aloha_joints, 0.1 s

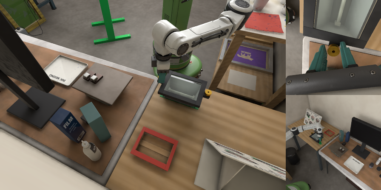R joints 49 89 84 45 -85 -94 31, 498 -630 129, 0 0 -100, 82 -57 0, 34. Torso joints 316. Base. Camera 872 -969 692, -49 31 -81, 56 83 -3
[0.852, 1.556, 1.460, 0.791, -1.477, -1.638, 0.535, 0.36, 0.316, 0.000, 0.000, 0.000]

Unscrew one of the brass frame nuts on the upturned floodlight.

[0.851, 1.555, 1.457, 0.792, -1.476, -1.638, 1.032, 0.36, 0.316, 0.000, 0.000, 0.000]
